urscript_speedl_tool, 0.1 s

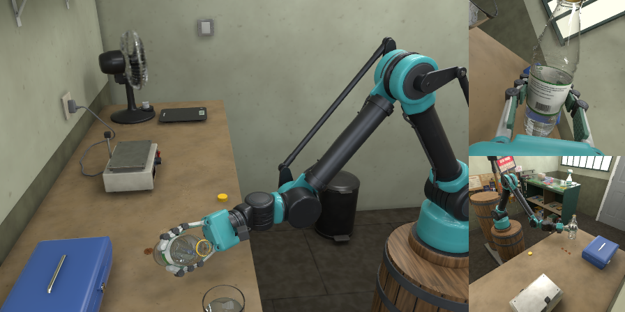R -149 545 640, -78 0 -63, -36 -82 45, 52. Camera 656, -1 44 90, 100 2 0

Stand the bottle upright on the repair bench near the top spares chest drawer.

speedl(in_tool([-0.009, 0.040, -0.019, 0.01, -0.01, 0.70]), a=5)
rq_move(160)
